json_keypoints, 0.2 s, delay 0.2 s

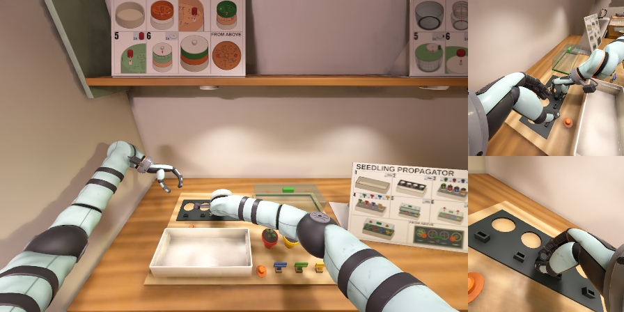R 595 103 36, 2 32 -95, 100 -8 0, 12, tips 13 25 104, 18 50 106, 4 49 106. L 567 227 200, -48 -45 -76, -76 64 10, 32, tips 12 -17 104, 18 -61 105, 4 -62 105. Base. Camera 123 2 596, 86 0 -51, 0 -100 0
{"right": {"points": [592.0, 64.7, 149.8, 579.0, 104.1, 36.1, 610.8, 101.6, 36.1], "thumb": [13.2, 25.0, 104.3], "index": [17.9, 49.8, 106.2], "middle": [3.5, 49.3, 105.5]}, "left": {"points": [624.0, 280.3, 290.7, 546.7, 243.4, 202.7, 586.5, 210.0, 197.2], "thumb": [12.4, -16.7, 103.9], "index": [17.7, -61.4, 105.3], "middle": [3.6, -61.6, 104.9]}, "base": [0.0, 0.0, 0.000]}

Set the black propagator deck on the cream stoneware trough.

{"right": {"points": [591.1, 65.0, 152.3, 584.5, 103.8, 38.5, 604.4, 102.3, 38.5], "thumb": [13.2, 34.6, 101.6], "index": [16.9, 40.6, 102.9], "middle": [3.5, 46.4, 104.1]}, "left": {"points": [623.8, 280.4, 290.8, 546.5, 243.5, 202.8, 586.4, 210.1, 197.3], "thumb": [12.3, -16.5, 104.0], "index": [17.7, -60.9, 105.2], "middle": [3.6, -62.1, 105.0]}}
